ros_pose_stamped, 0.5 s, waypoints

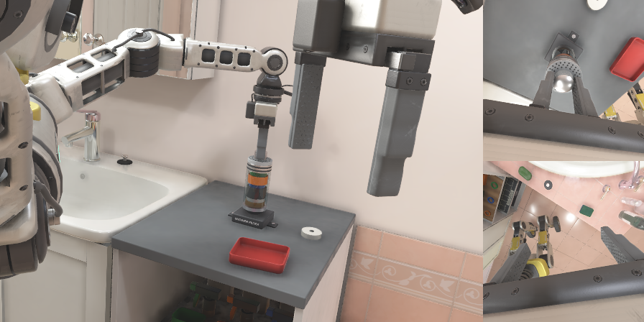R 310 -347 364, 0 0 -100, 0 -100 0, 110. L 564 330 174, 0 0 -100, -44 -90 0, 29. Base. Camera 96 -659 453, 38 89 -27, 93 -36 11
right_pose: {position: {x: 0.3100, y: -0.3474, z: 0.3636}, orientation: {x: 1.000, y: 0.000, z: 0.000, w: 0.000}}
right_gripper: {position: 0.1100}
left_pose: {position: {x: 0.5638, y: 0.3297, z: 0.1740}, orientation: {x: 0.974, y: -0.226, z: 0.000, w: 0.001}}
left_gripper: {position: 0.0288}
base: {forward: 0.0000, left: 0.0000, turn_left: 0.000}

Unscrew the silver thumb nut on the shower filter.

left_pose: {position: {x: 0.5632, y: 0.3298, z: 0.1732}, orientation: {x: 0.961, y: -0.278, z: 0.000, w: 0.001}}
left_gripper: {position: 0.0408}
